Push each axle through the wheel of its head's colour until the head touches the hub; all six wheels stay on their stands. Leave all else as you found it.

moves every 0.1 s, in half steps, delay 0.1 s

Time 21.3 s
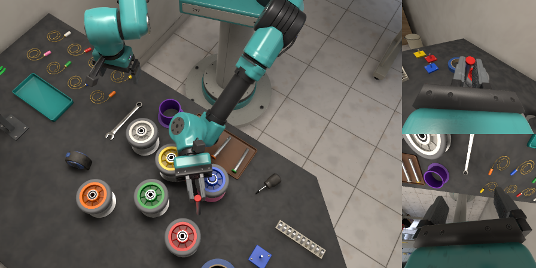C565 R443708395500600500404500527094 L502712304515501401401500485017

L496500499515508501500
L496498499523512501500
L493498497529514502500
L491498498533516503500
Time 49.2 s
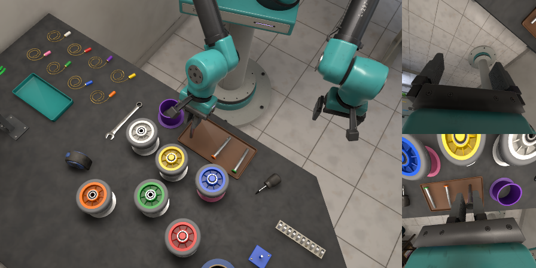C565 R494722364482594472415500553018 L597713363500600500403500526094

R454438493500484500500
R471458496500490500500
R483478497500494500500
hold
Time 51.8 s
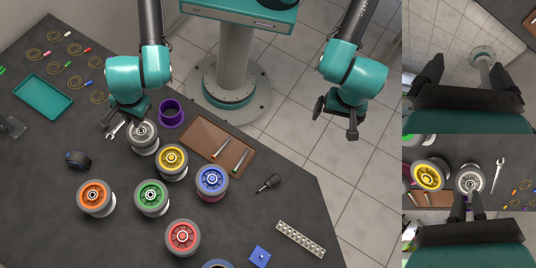C565 R456713360497600493409500541017 L597713363500600500403500526094

R500504500
R500506500
R500508500
R500506500
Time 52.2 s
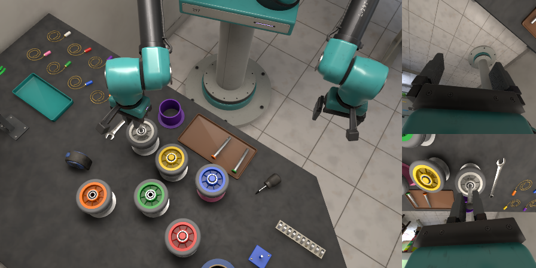C565 R456714360496600493409500541017 L597713363500600500403500526094

hold
hold
hold
R500506500
R500516500
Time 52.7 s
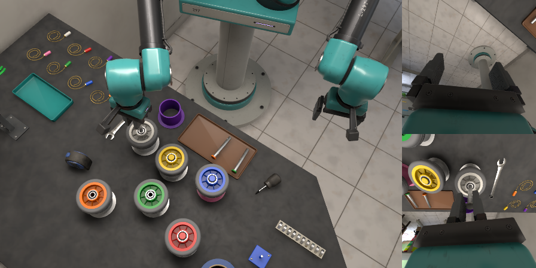C565 R456715360497600493409500541017 L597713363500600500403500526094

R500528500
R500536502
R500544502
R500548500
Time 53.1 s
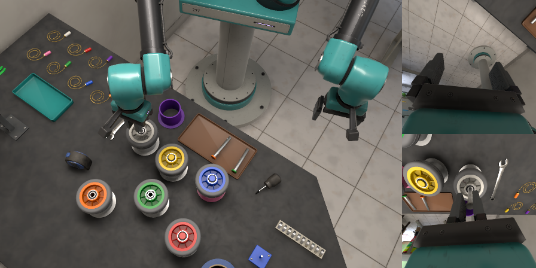C565 R456720360497600493409500541017 L597713363500600500403500526094

R500554500
R500554500
R500540500
R502526502500500500510
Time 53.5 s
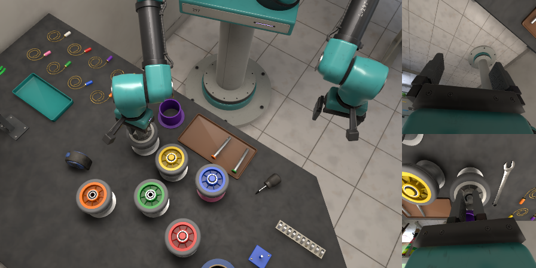C565 R456731360497600493409500541017 L597713363500600500403500526094

R502512500500500500508
R500504500
hold
hold
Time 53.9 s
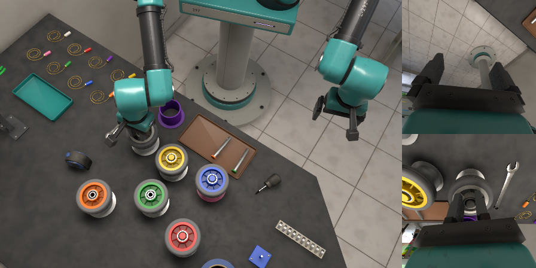C565 R456735360497600493409500541025 L597713363500600500403500526094

hold
R504480497500500500503
R513464495498502500500
R546468484495506503500
R578486472491508504500 L500500498
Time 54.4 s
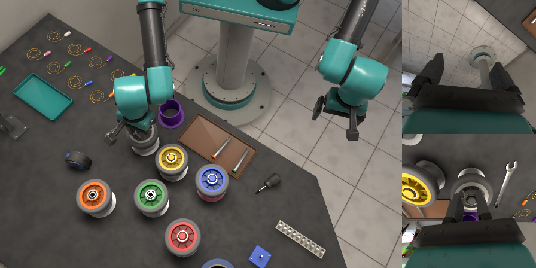C565 R457731360496600492409500542028 L597713363500600500403500526094

R597496466487510507500
R597500468487510507500
R601500465485510507500
R597500466485512507500
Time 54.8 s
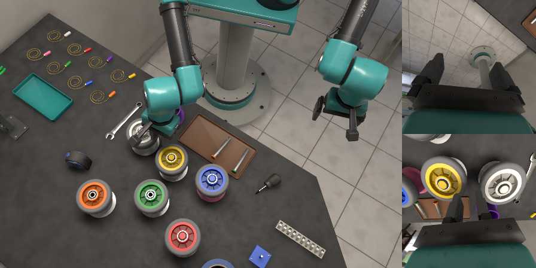C565 R476729353491598485412500548028 L597713362500600500403500526094

R597500468487512507500
R597500466487510507500
R601500465488510509500
R595500466488510509500
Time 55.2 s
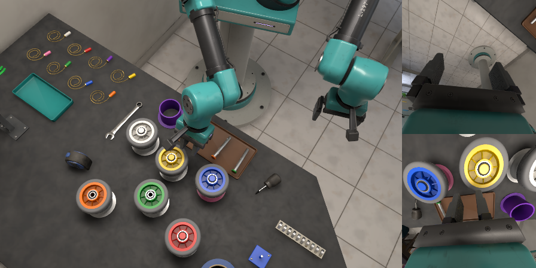C565 R498729345484596476417500556028 L597713362500600500403500526094

R597504466488510509500
R591510467488510509500
R578530474489508506500
R559550480493506506500
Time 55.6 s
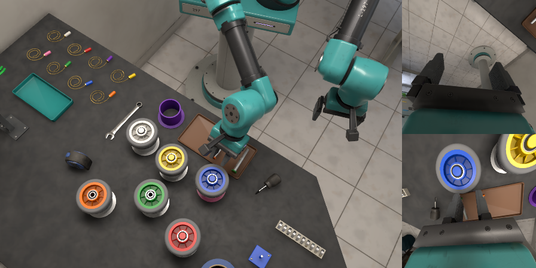C565 R520730337474591469422500563028 L597713363500600500403500526094

R534562487496504503500
R515564495
R504558499498500500500
R502548500
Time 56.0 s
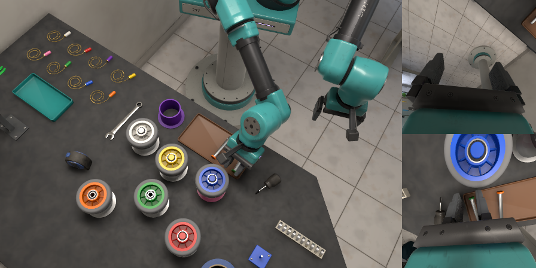C565 R527742334472590467424500565028 L597713362500600500403500526094

R500524500
hold
hold
hold
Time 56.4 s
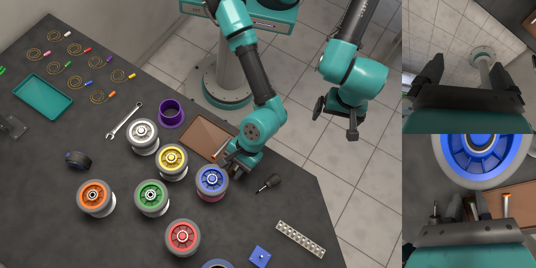C565 R527748334472590467424500565028 L597713362500600500403500526094

R498510498500494500500
R496520499500490500500
R496526499500490500500
R498524498500492500500
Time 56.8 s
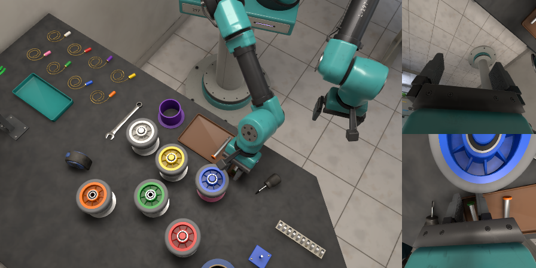C565 R527751334473590465421500561028 L597713362500600500403500526094

R496516501
R495504503
R495500503
R495502503
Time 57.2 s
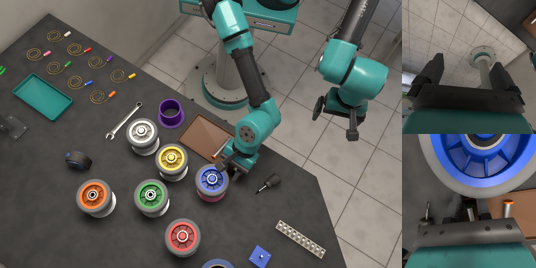C565 R526753334474590465419500559028 L597713362500600500403500526094

R496508503
R500514500
R500512500
hold
